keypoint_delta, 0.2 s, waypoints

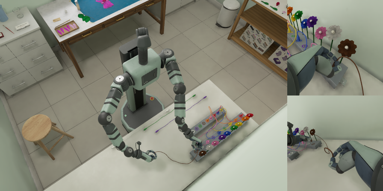R 47 1464 370, 71 51 48, 57 -1 -82, 0, tips 14 30 91, 16 45 92, 6 37 56, -8 35 49. L 357 1486 392, 4 50 -87, -99 -8 -8, 0, tips 14 -31 90, 16 -44 92, 6 -38 53, -9 -36 47. Base. Camera 1570, -2 86 50, 100 3 0

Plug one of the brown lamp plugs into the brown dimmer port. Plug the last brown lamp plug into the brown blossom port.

R501502499501500500501500500t501504498i501496498m500500500r500500500 L500504499496500500505500501t501497499i501504498m500501502r500501501 B500501500
